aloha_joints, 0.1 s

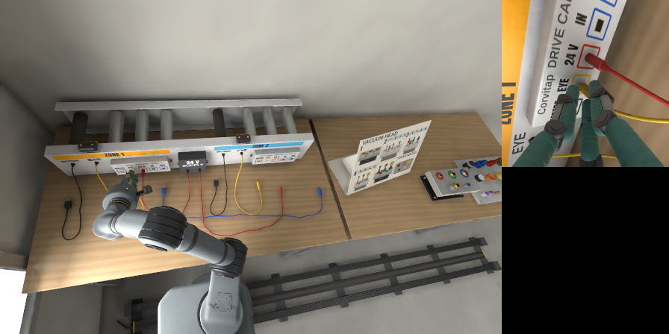R joints 14 -82 31 109 -94 57 -37, 580 295 76, 80 1 -60, -29 -87 -41, 15. Torso joints 652. Base. Camera 132 42 1004, 42 -22 -88, -17 -97 16
[0.242, -1.432, 0.545, 1.897, -1.634, 1.002, -0.644, 0.12, 0.652, 0.000, 0.000, 0.000]

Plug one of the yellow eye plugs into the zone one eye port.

[0.260, -1.412, 0.570, 1.876, -1.672, 0.985, -0.627, 0.00, 0.652, 0.000, 0.000, 0.000]
